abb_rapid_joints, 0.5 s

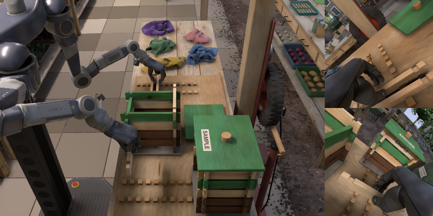R joints 79 99 -112 126 43 -45 71, 421 -273 221, 5 0 -100, 100 0 5, 8, tips 14 35 125, 24 57 126, 6 59 125, -10 41 58, -21 40 52. L joints 50 12 -21 93 22 -70 -29, 476 372 75, 4 1 -100, -100 -2 -4, 15, tips 15 -32 124, 23 -62 125, 7 -62 125, -10 -40 66, -21 -39 60. Torso joints 721. Base. Camera 597 -1029 1025, -5 77 -63, 100 4 -3
T_ROB_R: MoveAbsJ [78.8,99.5,-111.6,126.3,43.5,-45.1,70.8], vmax, fine, tool0;
T_ROB_R: g_MoveTo 7.7;
T_ROB_R: Set_thumb [14.5,35.2,124.5];
T_ROB_R: Set_index [24.0,57.3,126.1];
T_ROB_R: Set_middle [6.4,58.5,125.3];
T_ROB_R: Set_ring [-9.5,40.8,57.8];
T_ROB_R: Set_little [-21.1,40.0,52.5];
T_ROB_L: MoveAbsJ [50.5,11.8,-21.0,93.4,22.4,-69.6,-28.8], vmax, fine, tool0;
T_ROB_L: g_MoveTo 14.7;
T_ROB_L: Set_thumb [14.9,-32.0,124.4];
T_ROB_L: Set_index [23.4,-61.8,125.5];
T_ROB_L: Set_middle [6.6,-61.6,125.0];
T_ROB_L: Set_ring [-10.0,-40.0,65.9];
T_ROB_L: Set_little [-21.1,-39.1,59.9];
Set_torso [721.3];
Set_base [0.0,0.0,0.0];

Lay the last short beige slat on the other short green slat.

T_ROB_R: MoveAbsJ [63.2,99.9,-89.3,132.1,59.4,-72.0,77.2], vmax, fine, tool0;
T_ROB_R: g_MoveTo 0.0;
T_ROB_R: Set_thumb [15.7,45.5,121.3];
T_ROB_R: Set_index [23.3,51.0,123.9];
T_ROB_R: Set_middle [5.9,54.9,124.0];
T_ROB_R: Set_ring [-10.5,41.8,56.8];
T_ROB_R: Set_little [-21.4,41.9,50.7];
T_ROB_L: MoveAbsJ [50.5,11.9,-21.0,93.3,22.5,-69.6,-28.8], vmax, fine, tool0;
T_ROB_L: g_MoveTo 14.4;
T_ROB_L: Set_thumb [14.8,-31.4,124.4];
T_ROB_L: Set_index [23.4,-62.2,125.5];
T_ROB_L: Set_middle [6.6,-61.5,125.1];
T_ROB_L: Set_ring [-10.0,-40.1,66.1];
T_ROB_L: Set_little [-21.6,-39.1,59.9];
Set_base [0.2,0.1,0.0];
